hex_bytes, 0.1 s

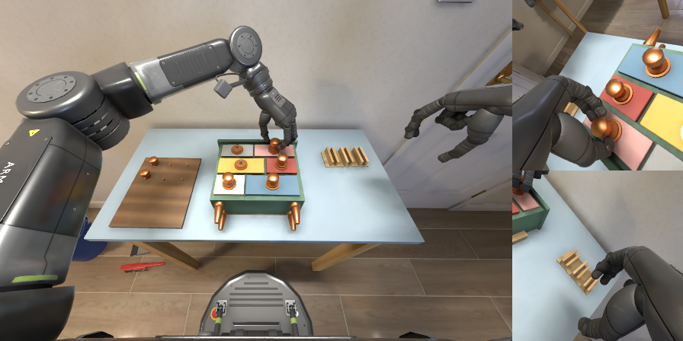R 342 238 247, 0 100 0, -33 0 94, 55, tips 15 12 125, 24 81 125, 6 82 125, -10 40 66, -22 39 59. L 52 332 352, -1 100 2, -88 -1 48, 30, tips 15 -23 124, 24 -67 125, 7 -67 125, -10 -43 56, -22 -41 51. Base. Head 0 46. Camera 468, 0 80 60, 100 0 0

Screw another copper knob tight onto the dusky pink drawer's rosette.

7FE7FB8008008008006E28008008008008008008008008008008008008008008007F47F880B7EB81359CB0380080080080080080080080080080180883280C814824800800800800800
